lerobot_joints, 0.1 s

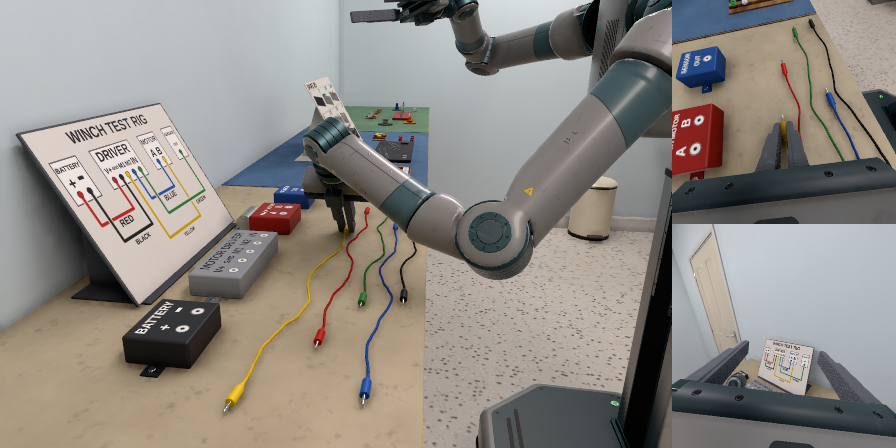R joints 68 58 -51 140 38 -46 -112, 592 -118 1267, 74 66 -7, 63 -73 -25, 128. L joints 36 21 -30 93 68 -92 127, 610 69 819, -2 -60 -80, -100 3 0, 10. Torso joints 716. Camera 410 1128 1187, 20 -93 -32, -98 -21 0
{"right_j1.pos": 68.1, "right_j2.pos": 57.8, "right_j3.pos": -50.6, "right_j4.pos": 140.2, "right_j5.pos": 38.4, "right_j6.pos": -45.6, "right_j7.pos": -111.6, "right_grip.pos": 100, "left_j1.pos": 35.6, "left_j2.pos": 20.9, "left_j3.pos": -29.9, "left_j4.pos": 92.9, "left_j5.pos": 67.6, "left_j6.pos": -92.1, "left_j7.pos": 127.3, "left_grip.pos": 8, "t1.pos": 716.0}

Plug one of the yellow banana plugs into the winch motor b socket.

{"right_j1.pos": 68.1, "right_j2.pos": 57.8, "right_j3.pos": -50.6, "right_j4.pos": 140.2, "right_j5.pos": 38.4, "right_j6.pos": -45.6, "right_j7.pos": -111.6, "right_grip.pos": 100, "left_j1.pos": 35.8, "left_j2.pos": 21.0, "left_j3.pos": -29.9, "left_j4.pos": 93.2, "left_j5.pos": 67.7, "left_j6.pos": -92.4, "left_j7.pos": 127.6, "left_grip.pos": 0, "t1.pos": 716.0}
